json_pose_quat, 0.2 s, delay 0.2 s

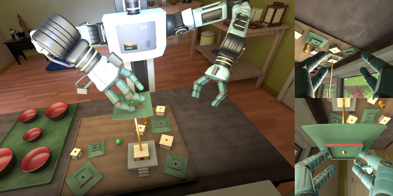R 599 -52 311, 3 62 -79, -100 5 0, 53, tips 18 -34 131, 19 35 131, -19 26 131, -19 -26 130. L 499 217 170, 35 -50 -79, 82 57 0, 67, tips 19 42 131, 19 -42 131, -19 -42 131, -19 42 131. Base. Camera 943 -47 567, -78 6 -62, 14 99 -8
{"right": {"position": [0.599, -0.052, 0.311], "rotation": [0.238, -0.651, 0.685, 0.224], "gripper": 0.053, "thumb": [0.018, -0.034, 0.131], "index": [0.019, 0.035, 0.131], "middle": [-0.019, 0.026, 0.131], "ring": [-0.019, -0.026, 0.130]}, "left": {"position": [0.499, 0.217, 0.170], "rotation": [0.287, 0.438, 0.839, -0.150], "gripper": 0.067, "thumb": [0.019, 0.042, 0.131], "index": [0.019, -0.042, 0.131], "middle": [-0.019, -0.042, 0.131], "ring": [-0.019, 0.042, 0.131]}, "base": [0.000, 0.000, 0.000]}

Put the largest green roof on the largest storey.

{"right": {"position": [0.599, -0.052, 0.238], "rotation": [0.238, -0.651, 0.686, 0.224], "gripper": 0.038, "thumb": [0.018, -0.026, 0.131], "index": [0.019, 0.022, 0.129], "middle": [-0.019, 0.022, 0.130], "ring": [-0.019, -0.022, 0.130]}}
